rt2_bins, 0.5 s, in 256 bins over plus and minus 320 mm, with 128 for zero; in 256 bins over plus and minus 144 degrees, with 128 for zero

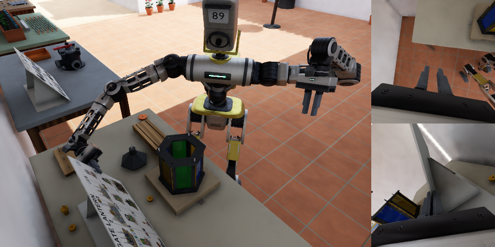R 557 -403 138, 61 79 -6, 66 -55 -50, 3. L 347 340 389, 39 0 -92, -65 -71 -27, 20. Base. Camera 1100 83 873, -77 -18 -62, -22 98 -1

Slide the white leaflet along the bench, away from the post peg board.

0 149 154 128 128 128 128 254 128 128 128 128 128 128 208 128 128 128
